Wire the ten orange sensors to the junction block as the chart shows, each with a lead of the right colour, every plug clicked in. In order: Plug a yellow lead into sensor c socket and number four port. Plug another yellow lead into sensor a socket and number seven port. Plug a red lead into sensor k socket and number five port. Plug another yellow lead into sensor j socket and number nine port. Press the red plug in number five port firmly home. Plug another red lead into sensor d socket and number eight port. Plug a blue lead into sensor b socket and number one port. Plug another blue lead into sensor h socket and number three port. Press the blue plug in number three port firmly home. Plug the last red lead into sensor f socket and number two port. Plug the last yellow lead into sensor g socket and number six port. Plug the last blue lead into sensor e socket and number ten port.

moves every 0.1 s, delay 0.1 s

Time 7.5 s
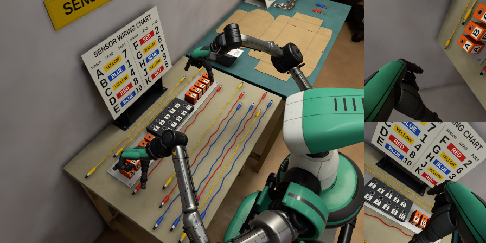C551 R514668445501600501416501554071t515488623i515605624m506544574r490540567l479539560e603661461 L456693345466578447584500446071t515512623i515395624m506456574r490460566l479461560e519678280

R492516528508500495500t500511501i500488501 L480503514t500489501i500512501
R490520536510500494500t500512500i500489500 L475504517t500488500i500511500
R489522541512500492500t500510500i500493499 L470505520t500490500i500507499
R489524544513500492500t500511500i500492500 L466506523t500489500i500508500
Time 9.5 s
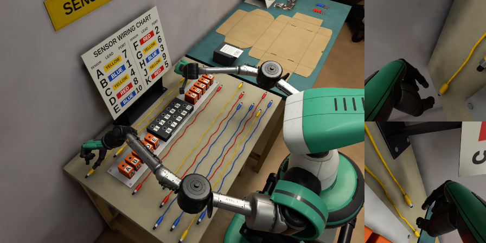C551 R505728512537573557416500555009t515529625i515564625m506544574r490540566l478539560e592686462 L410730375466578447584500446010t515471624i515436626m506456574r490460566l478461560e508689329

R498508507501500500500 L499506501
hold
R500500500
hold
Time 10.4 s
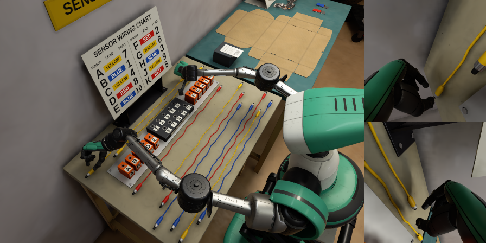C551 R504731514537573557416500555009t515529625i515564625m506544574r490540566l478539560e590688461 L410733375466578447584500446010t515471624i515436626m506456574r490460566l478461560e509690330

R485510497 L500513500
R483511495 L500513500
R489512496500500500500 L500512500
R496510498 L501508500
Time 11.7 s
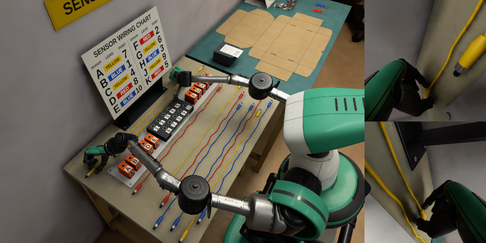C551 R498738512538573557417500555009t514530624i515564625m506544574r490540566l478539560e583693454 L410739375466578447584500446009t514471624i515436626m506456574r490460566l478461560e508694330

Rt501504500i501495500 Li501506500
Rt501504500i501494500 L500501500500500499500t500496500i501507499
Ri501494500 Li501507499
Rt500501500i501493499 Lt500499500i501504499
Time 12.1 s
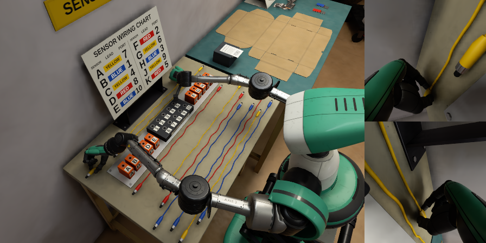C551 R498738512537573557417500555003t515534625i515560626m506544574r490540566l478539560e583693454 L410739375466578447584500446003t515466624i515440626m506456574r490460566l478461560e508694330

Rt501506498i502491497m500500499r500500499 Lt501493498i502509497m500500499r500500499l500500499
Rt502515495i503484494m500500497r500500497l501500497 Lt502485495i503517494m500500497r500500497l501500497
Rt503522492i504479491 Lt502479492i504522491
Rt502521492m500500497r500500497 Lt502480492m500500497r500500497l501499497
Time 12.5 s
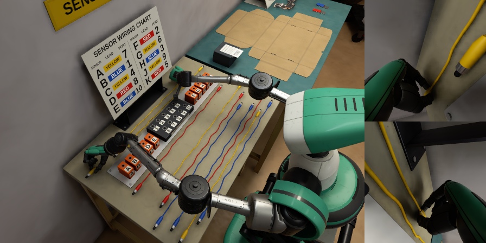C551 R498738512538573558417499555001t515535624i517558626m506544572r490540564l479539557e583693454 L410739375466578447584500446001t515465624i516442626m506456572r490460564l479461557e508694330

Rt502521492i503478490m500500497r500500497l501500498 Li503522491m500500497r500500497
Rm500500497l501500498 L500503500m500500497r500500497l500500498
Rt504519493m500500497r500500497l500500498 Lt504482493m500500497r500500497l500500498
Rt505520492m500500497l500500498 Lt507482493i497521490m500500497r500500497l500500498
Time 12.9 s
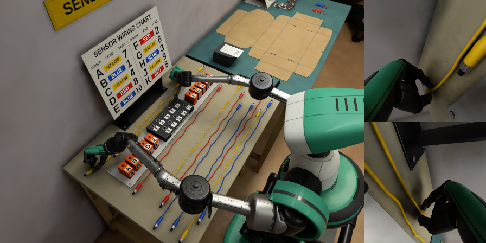C551 R498738512537573558417499555000t513536624i518558626m506544568r490540561l479540555e583693454 L409738375466578448584501446000t511462623i524444626m506456568r490460560l479460554e508693330

Rm500500497r500501497l500500498
Lt511481493m500500497r500499498l500499498
Rt506520492i502479491m500500497r500501498l500501498 Li504518492m500500497
hold
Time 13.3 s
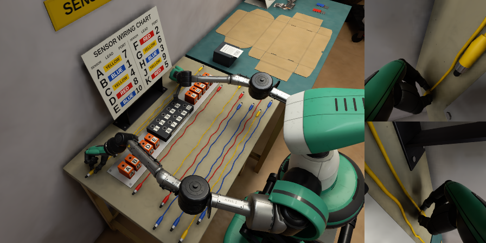C551 R498737512537573558417499555000t514536624i518558626m506544565r490541558l479540553e583693454 L410739375466578447584500446001t514465624i516444625m507456564r491459557l479459552e508694330

Lt503489497i501510497m500499500
Ri501478490m500501499r499501499l500501499 L500503502t497500500i496501500m500500502r500501501l500501501
L500502501t497501500i496500500
L499499500t499502499i499499499
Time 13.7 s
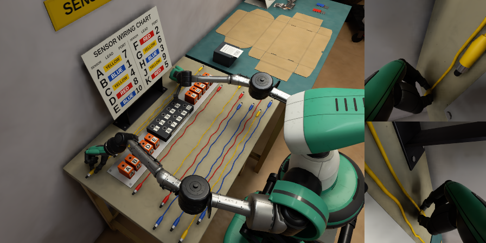C551 R498738512537573557417499555001t514535624i516557626m506545563r490542556l478541551e583693454 L410739375466578447584500446003t513467624i516442626m507456565r491460558l478460553e508694330

Rt506521492i503479491r500502499 L499497500t500502499i500498499
L500494500t500502500
L500491501t501504500i499494500m500500502r500500502l500500502
Rt503520493i492483492 L500491501t501503500l500500503
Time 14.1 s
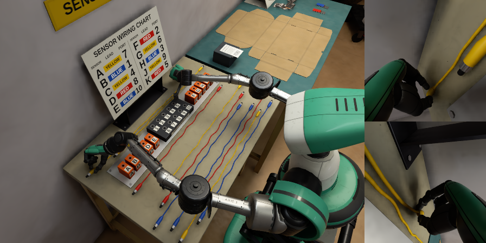C551 R498736513537573558417498555000t512537623i529552624m507545563r490543556l478541551e583692454 L410737375466578447584500446007t513470624i516439625m507456566r491460559l478460553e508693330

Rt507520492 L499489501t501501500m500500502r499499504
Rt508518494 L499487501t501500501m500500502r499500504
Ri501481491 L500488501m500500502r500501503l500500502
L501493500m500500502r500500502
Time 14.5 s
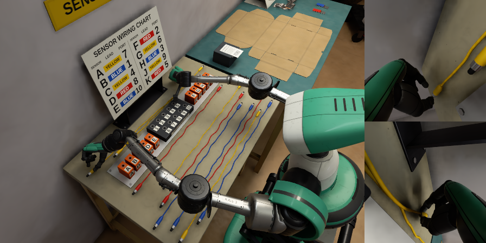C551 R498738512537573558417499555000t508535623i517556625m507545563r490543556l478541551e583693454 L410732375466578447584500446010t514471624i515435625m507456569r490460563l478460556e509691330

Lt501500500m500500502r500500502
Rt506519493 Lm500500502l501500502
R500504499 Lm499500502r500500502
Lm499500502
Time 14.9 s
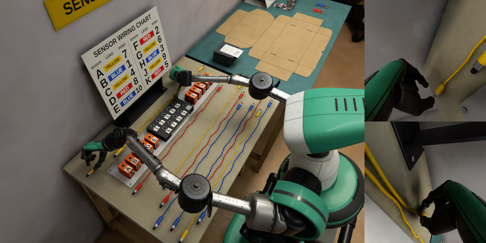C551 R498737513537573558417499555000t508537623i520555625m507545563r490543556l478541551e583693454 L410732375466578447584500446010t515471624i515435625m507456571r490460566l479460558e509691330

L500500501m500500502l500501501
Lm500500502
Lm500500502
hold
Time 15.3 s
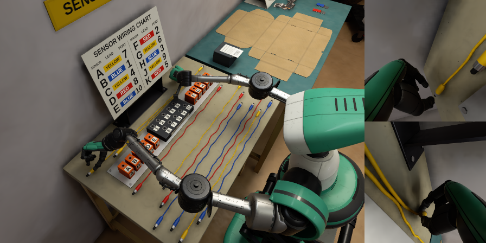C551 R498737513537573558417499555000t507537623i520555625m507545563r490543556l478541551e583693454 L410732375466578447584500446010t515471624i515435625m506457574r490460566l478461559e509691330

hold
L501507503500503500500
L503513504500505500500
L503517503
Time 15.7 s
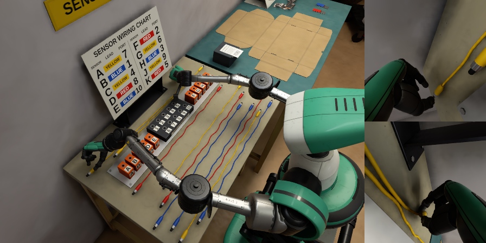C551 R498737513537573558417499555000t507537623i520555625m507545563r490543556l478541551e583693454 L410734376465578449582500443010t515471624i515435625m506457574r490460566l478461559e508692328

L501515502
L500513502500501500500
L500509501e500500499
L500505500
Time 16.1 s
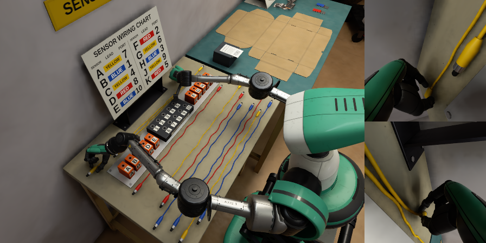C551 R498737513537573558417499555000t507537623i520555625m507545563r490543556l478541551e583693454 L411739377464578449581500441010t515471624i515435625m506457574r490460566l478461559e508693327

hold
hold
Lt501495500i501504500
hold
Lt501495500i501505500
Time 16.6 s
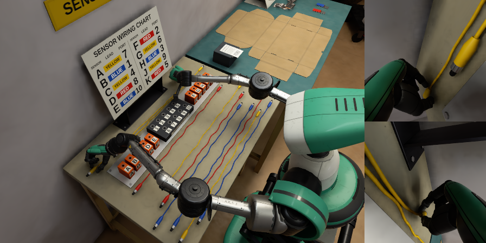C551 R498737512537573558417499555000t507537623i521555625m507545563r490543556l478541551e583693454 L411739377463578449581500441008t514469624i515436625m506457574r490460566l478461559e508693327

Lt500496500i500505500
Lt500496500i500506500
Lt500496500i501507500
Lt501496499i501506498
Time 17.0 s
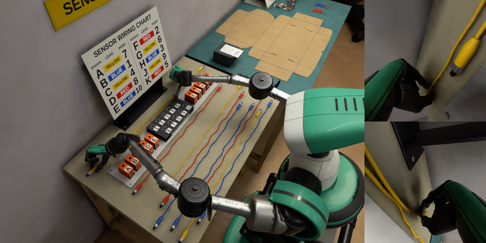C551 R498737512537573558417499555000t507537623i521555625m507545563r490543556l478541551e583693454 L411739377463578449581500441002t515465625i515439626m506457574r490460566l478461559e508693327

Lt501488496i502514495m500500498r500499498l501499498
Lt503481492i504520491m500500497r500500497
Lt503479492i504521491m500500497r500500497l501500497
Rt507517494 Lt502479492i504522491m500500497r500500497l500500498
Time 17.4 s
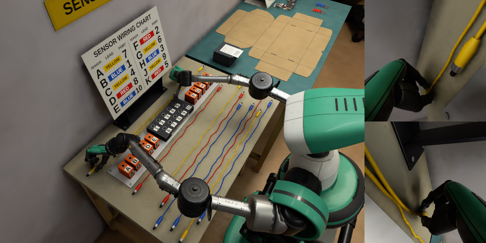C551 R498737512537573558417499555000t507537623i521555625m507545563r490543556l478541551e583693454 L411739377463578449581500441000t515463624i516441626m506456572r490460564l479460558e508693327

Lm500500497r500500497l500500498
Lm500500497r500500497l500500498
Lm500500497r500500497l501499498
hold
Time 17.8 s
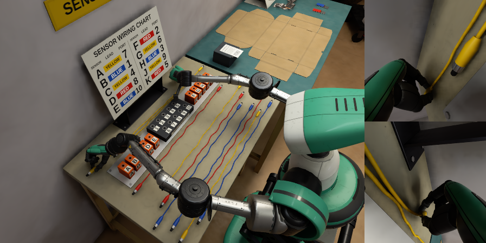C551 R498737512537573558417499555000t506538622i521555625m507545563r490543556l478541551e583693454 L411739376463578449581500442000t515463624i517441626m506456568r490460561l479460555e508693327

R504499496 L500498501t503479492m500500497r500499497l500499498
R513489490 L501488501
R516475488 L502474502m500500497l500500498
R512459489500501501500t511518494 L503459502501499500500t503485495i501516494r500499498l500499498
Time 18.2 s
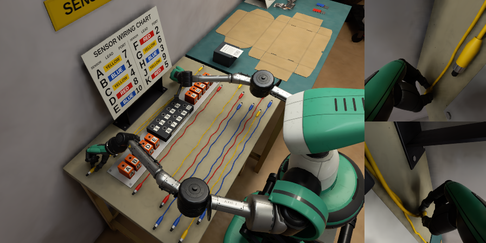C551 R500736510538573557416500555000t506538622i521554625m507545563r490543556l478541551e586691457 L411738377464578449581500441000t515463624i518441626m506456565r490459558l479459553e508692327

R504453488498502504500 L507454502505498500500t502491497i500511496m500499498
R498454485495505509500 L511456503510496499500r499499499
R494461482493507513500t510511497i498487495 L514462503514494498500r499498500
R491468481492508515500t510506499i497493497 L516468503516492498500i501510497e500485484
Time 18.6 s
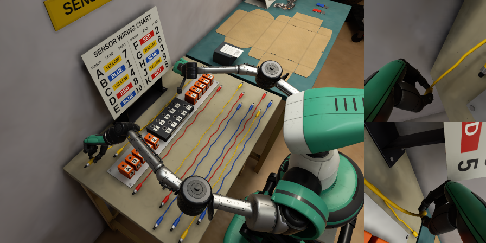C551 R502719506534577554418496557000t506538622i521555625m507545563r490543556l478541551e591682460 L413721378465581454583503444001t515464624i516441626m506455563r490459556l478458551e508686325

R490472482491508515500t509506499i497492497 L516473502517491498500r500499500e501486482
R490474482491508516500t506508498 L517475502518491497500
R490474483491508516500t502509497 L517475502518492497500t502487496i502513496
R490475484491508516500 L517476502518492497500t502488496i502512496
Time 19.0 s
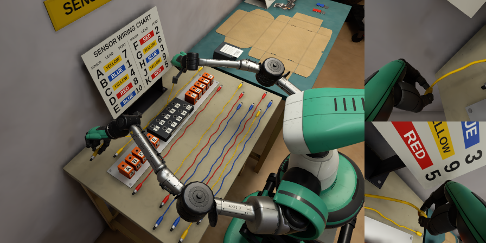C551 R497707496520590539429486568001t512534624i516557626m507545563r490543556l478541551e590676458 L421708380473592473590514458001t516464624i516441626m506455563r490457556l478458551e509680316

R490476483491508516500t500510497i502489496 L516476502517492497500t501489497i501510497
R491478482491507516500 L516478502517492497500
R493481481491507516500 L517481502518492497500
R496485481491508516500 L517485501518491497500
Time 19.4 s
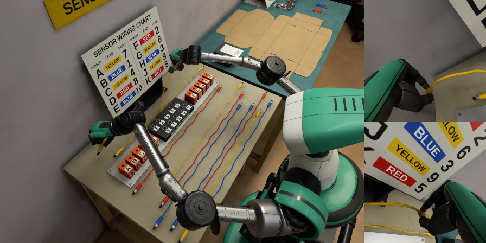C551 R493698489502597526440480578001t509535623i516557625m507545563r490543556l478541551e590674457 L427699382478597494594520472001t516464625i516441626m506455563r490457556l478458551e509679309

R497489479491508516500 L516488502517492497500
R498493480491508515500 L516492502517492498500
R498496480491508515500 L516496502517492498500
R498499480491508516500 L515499501518492497500
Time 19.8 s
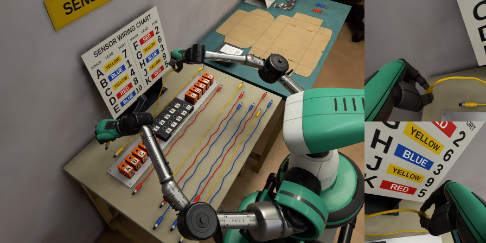C551 R490694480483597515454479586001t509535623i516556625m507545563r490543556l478541551e593673460 L434695384480597516597522489001t516464625i516441626m506455563r490457556l478458551e510681302

R498501480491507516500 L515501501518492497500e503505481
R498502481491507516500 L515501501518492497500
R498501480491508516500 L516501502517492497500i502511497
R498502480491508515500 L516502502517492497500t500490497
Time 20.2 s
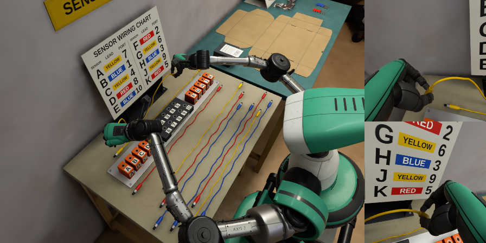C551 R489694472462592506469481593001t509535623i516556625m507545563r490543556l478541551e596676464 L440695385480591538598519506001t516464625i516441626m506455563r490457556l478458551e511683294

R498503480491508515500 L515502502518492498500
R498502480491508516500 L515502502518492498500
R498501480490508516500e500512504 L516502502518492497500
R497502479490507516500 L516502502517492497500
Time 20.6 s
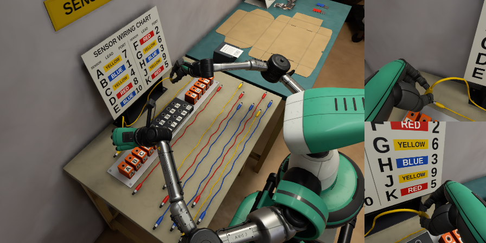C551 R487694464443582501483488598001t509535623i516556625m507545563r490543556l478541551e597679465 L446695387477579556597513521001t515464625i516441626m506455563r490457556l478458551e513687288

R497508480491507515500 L516504503517492497500
R497517481492507515500 L515505503517492498500e505506487
R498529485494506511500 L513515502515493498500e505505488
R499538491496503506500 L509528501510495498500e504509490
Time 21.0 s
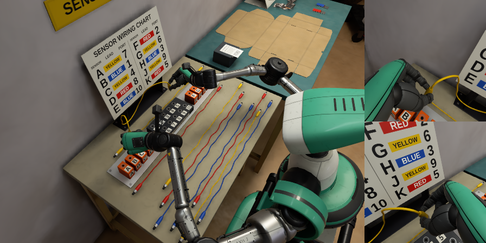C551 R485699456427568498495498600001t509535623i516556625m507545563r490543556l478541551e597685466 L453697389472565571594503534001t515464625i516441626m506455563r490457556l478458551e515690284

R500540497498501502500 L505536501505498499500
R500535500 L502535501
R500528500 L500528501501500500500
R500521500 L500521500
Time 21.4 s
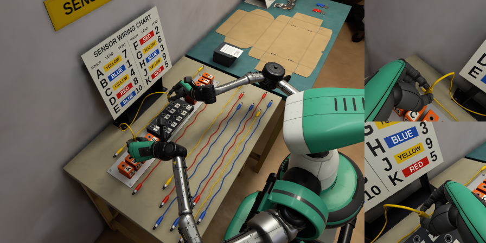C551 R485713454425566498497500600001t509535623i516556625m507545563r490543556l478541551e597692467 L454710389471560574593500537001t515464625i516441626m506455563r490457556l478458551e515694282

R501514500 L500513499
hold
R500501500
hold
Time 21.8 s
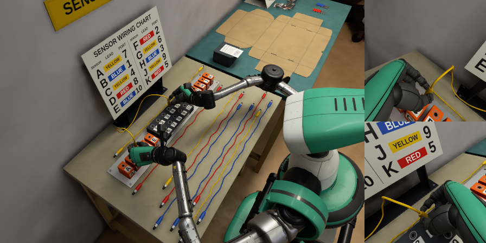C551 R485718454425566498497500600001t509535623i516556625m507545563r490543556l478541551e597693468 L454715389471560575593499537001t515464625i516441626m506455563r490457556l478458551e516695281

hold
hold
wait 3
R500499500495500501500 L500502501499500501500
R500500502490500502500 L500503501498500502500
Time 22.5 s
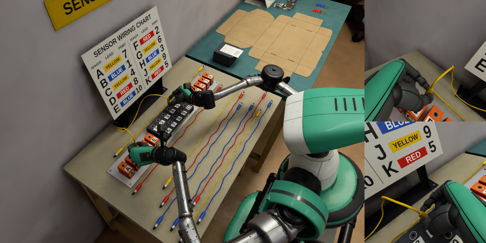C551 R485718454425566498497500600001t509535623i516556625m507545563r490543556l478541551e597693467 L454715389471560574593499537001t515464625i516441626m506455563r490457556l478458551e516695281

R500501504486501503500 L500504500
R500502504485501502500 L500503500
R499502502488500502500 L500503499
R499503501492500501500 L500503500
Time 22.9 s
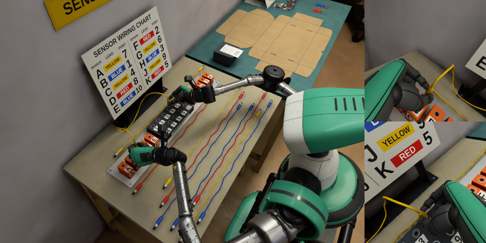C551 R484719455423562485498520598001t509535623i516556625m507545563r490543556l478541551e599696469 L454716389470561573593501537001t515464625i516441626m506455563r490457556l478458551e515696282

L500503500
L500502500
L500502500
L500503500
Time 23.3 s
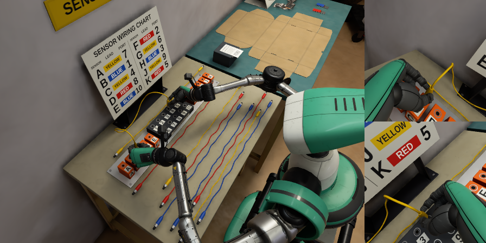C551 R484720455422561483498524597001t509535623i516556625m507545563r490543556l478541551e600696469 L454717389470561573593501537001t515464625i516441626m506455563r490457556l478458551e515696282

L500503501
L500504501t500489496i501512496
R500500500 L500504501t500486495i502514495
L500505500t501484495i503516494
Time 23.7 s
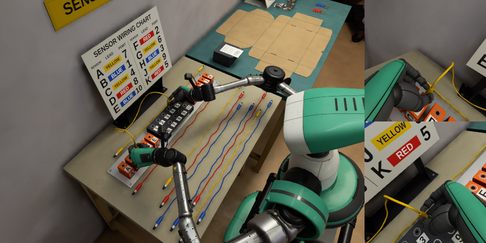C551 R484720455422561484498523597001t509535623i516556625m507545563r490543556l478541551e600696469 L454718390469560574593502537001t516464624i516441626m506455563r490457556l478458551e515697282

L500506501t501483494i503518493
L500506501t501480493i503520492
Lt500478491i503521491
hold
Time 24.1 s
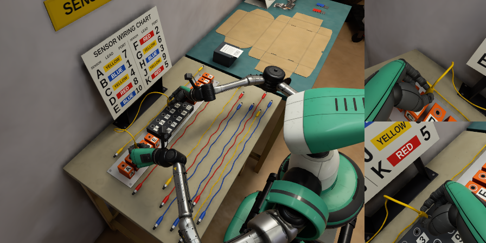C551 R484720455422561484498523597001t509535623i516556625m507545563r490543556l478541551e600696469 L454719390469560574593502537000t516464624i516442626m506455563r490457556l478458551e515697282

hold
R500502501499500500500
R499504501
R499505500
R499504500
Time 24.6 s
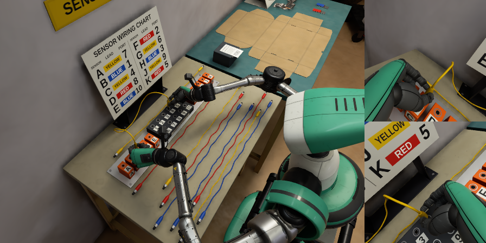C551 R484721455422561483498524597001t509535623i516556625m507545563r490543556l478541551e600697469 L454719390469560574593502537000t516463624i516442626m506455563r490457556l478458551e515697282

R500503500
R500502500
hold
hold
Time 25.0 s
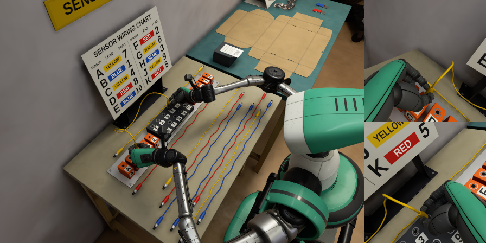C551 R484722455422561483498524597001t509535623i516556625m507545563r490543556l478541551e600697469 L454719390469560574593502537000t516463624i516442626m506455563r490457556l478458551e515697282

R499502500
R498503500
R498504501t502510497i502489496
R499504501t501513496i502487495
R499504500t500515495i502485494
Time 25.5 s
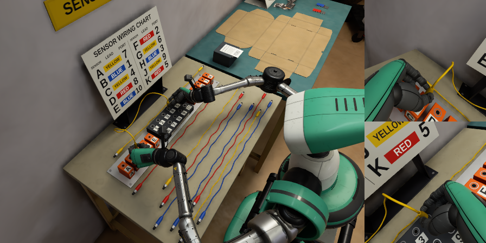C551 R484722455422561483498524597001t509534623i517556625m507545563r490543556l478541551e600698469 L454719390469560574593502537000t516463624i516442626m506455563r490457556l478458551e515697282

R499505500t500517494i502483493
R499506500t501519493i503482492
R499506501t502521493i504480491
hold
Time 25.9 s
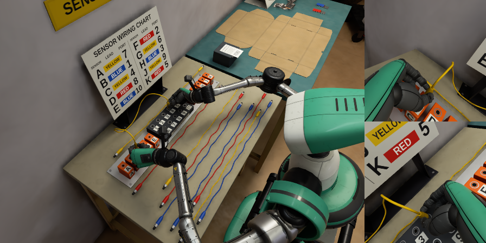C551 R484723455422560483498524597000t506535623i518554625m507545563r490543556l478541551e600698469 L454719390469560574593502537000t516463624i516442626m506455563r490457556l478458551e515697282

Ri502483492
Rt504521493i503482492
hold
Lt500475489i505525488
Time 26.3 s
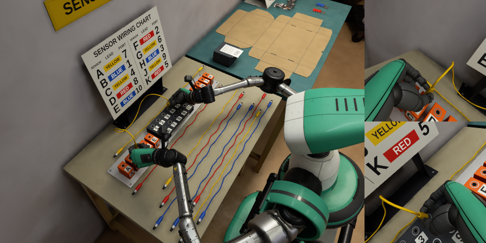C551 R484723455422560483498524597000t505535623i517553624m507545563r490543556l478541551e600698469 L454719390469560574593502537000t516463624i516442626m506455563r490457556l478458551e515697282

Ri499486493 L499505499t500471486i505529485
Rt514515496i499486493 Lt501470486i506530485
L499506498
L499507499
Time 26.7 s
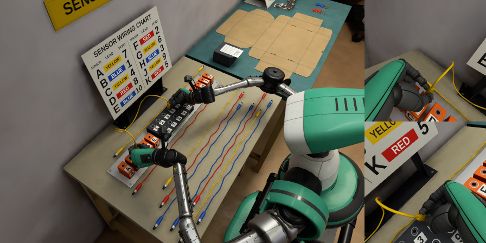C551 R484723455422561483498525597000t501541621i518548623m507545563r490543556l478541551e600698469 L454719390469560574593502537000t516463624i516442625m506455563r490457556l478458551e515697282

L499508500
L499509500
L499509500
L499510500
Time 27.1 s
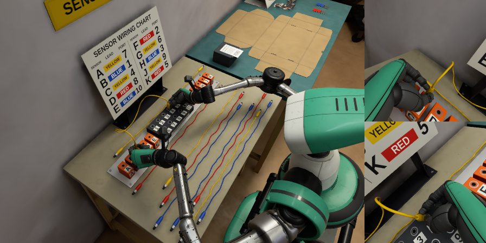C551 R484724455423561483498524597000t502541621i518548623m507545563r490543556l478541551e600698469 L454719389469560574593502537000t517463624i516442625m506455563r490457556l478458551e516697281

L499511501
L499511501499500499500
L499512501
L499513501
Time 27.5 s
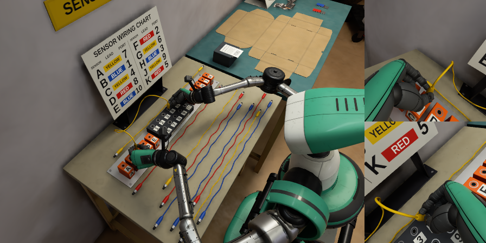C551 R484724455423561483498524597000t502541621i518548623m507545563r490543556l478541551e600698469 L454720389469559574593502537000t517463624i516442625m506455563r490457556l478458551e516698281

Rt513516495 L499513501
L499511502
L499512502t498470486
L499513502
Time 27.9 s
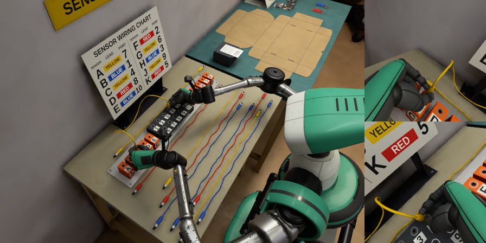C551 R484723455423561483498524597000t502541621i518548623m507545563r490543556l478541551e600698469 L454721389469559574593502537000t517463624i516442625m506455563r490457556l478458551e516698281

L499514502
L499515502t502470486
hold
L498514502
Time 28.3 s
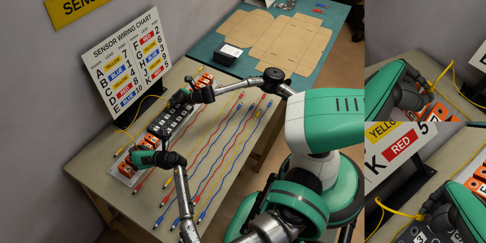C551 R484723455422561483498524597000t502542621i518548623m507545563r490543556l478541551e600698469 L454721389468559574593503537000t518463624i516442625m506455563r490457556l478458551e516698281

L499509502e499497501
L499504502
Rt511516495 L499500503
L499497503
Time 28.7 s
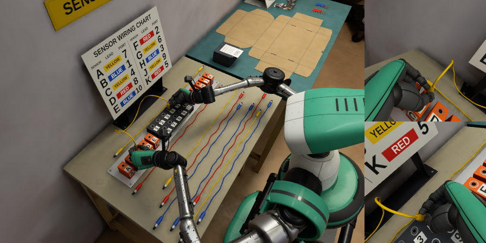C551 R484723455422561483498524597000t502542621i518548623m507545563r490543556l478541551e600698469 L454721389469560574593502537000t518463624i516442625m506455563r490457556l478458551e515697281

hold
hold
hold
Rt509513496i501490496 L500500501t502477490i504523490
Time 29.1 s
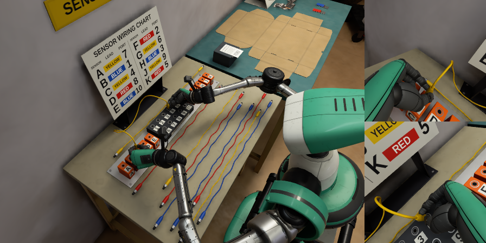C551 R484723455423561483498524597000t501541621i519548623m507545563r490543556l478541551e600698469 L454720389469561573593502537000t516463624i516442625m506455563r490457556l478458551e515697282

R500500500t503504499i500497499 L500501500t501492497i501508497
Rt500499500i500501500 Lt500501500i499500500
R500499500501500500500t500498500 Lt500501500i499499500
R500498499503499496500t501497500i500502499 Lt500501500i500498500
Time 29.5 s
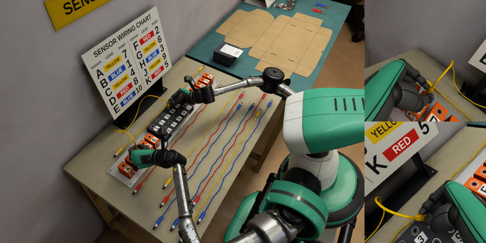C551 R484723455422561483498524597000t501541621i519549623m507545563r490543556l478541551e600698469 L454720390469560574593502537002t516465625i516441626m506455563r490457556l478458551e515697282

R499496499506498491500i500502500 L500500500t500501500i500498500
R498495498509498487500t503493501i499507500m500499502r500499501l500499501 Lt500506500i500495500m500500502r500501501l500501501
R498495498511499485500t508489503i498512502m500499506r500499502l501498503 Lt499507500i499495500r500502504
R499494498511499484500t510492503i498511502m500498507r500498506l501498505 Lt499504500i499497500m500501507l501502505
